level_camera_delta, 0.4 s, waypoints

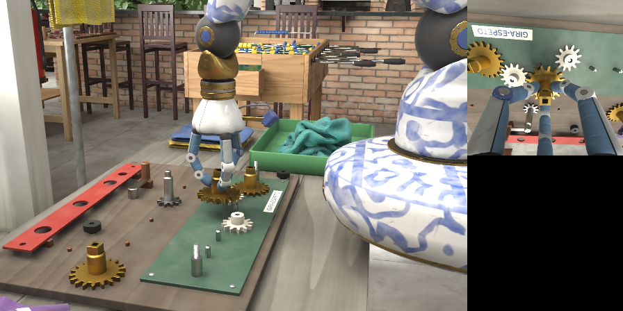R -26 307 834, 0 100 0, -65 0 -76, 20, tips 0 -18 146, 16 9 146, -16 8 146. Base. Camera 397, 0 30 95, 100 0 0

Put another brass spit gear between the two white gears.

R531504506500500499485t500517492i478487486m522488487 B500500500
